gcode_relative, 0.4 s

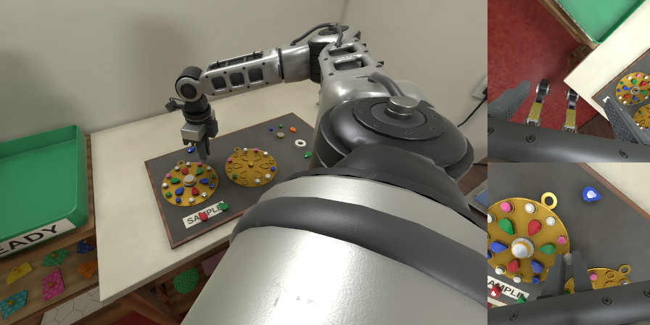R 403 -399 844, 1 0 -100, 26 -97 0, 12. L 462 -12 1089, 0 0 -100, 0 -100 0, 110. Base. Head -60 45. Camera 81 -70 1254, 35 -61 -71, -87 -50 0

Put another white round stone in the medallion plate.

T1 G91 G1 X-59.4 Y-14.5 Z-11.2 A0.0 B0.0 C0.0 S0.4
